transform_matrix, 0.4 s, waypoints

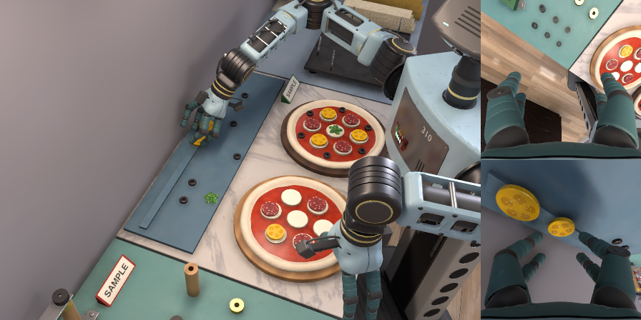R 576 -283 53, 56 12 -82, -19 98 1, 51, tips 19 -34 131, 19 34 131, -19 33 131, -19 -33 131. L 417 317 267, 0 0 -100, 0 -100 0, 112, tips 19 66 131, 19 -66 131, -19 -66 131, -19 66 131. Base. Camera 676 659 964, -16 -66 -73, -98 22 2
right matrix: -0.804 -0.195 0.562 0.576 -0.155 0.981 0.118 -0.283 -0.575 0.008 -0.818 0.053; gripper: 0.051; thumb: 0.019 -0.034 0.131; index: 0.019 0.034 0.131; middle: -0.019 0.033 0.131; ring: -0.019 -0.033 0.131
left matrix: 1.000 0.001 -0.002 0.417 0.001 -1.000 -0.001 0.317 -0.002 0.001 -1.000 0.267; gripper: 0.112; thumb: 0.019 0.066 0.131; index: 0.019 -0.066 0.131; middle: -0.019 -0.066 0.131; ring: -0.019 0.066 0.131
base: 0.000 0.000 0.000

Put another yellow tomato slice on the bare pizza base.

right matrix: -0.806 -0.189 0.561 0.576 -0.153 0.982 0.112 -0.282 -0.572 0.004 -0.820 0.046; gripper: 0.052; thumb: 0.019 -0.033 0.131; index: 0.019 0.033 0.131; middle: -0.019 0.032 0.131; ring: -0.019 -0.032 0.131
left matrix: 1.000 0.001 -0.001 0.417 0.001 -1.000 -0.001 0.317 -0.001 0.001 -1.000 0.267
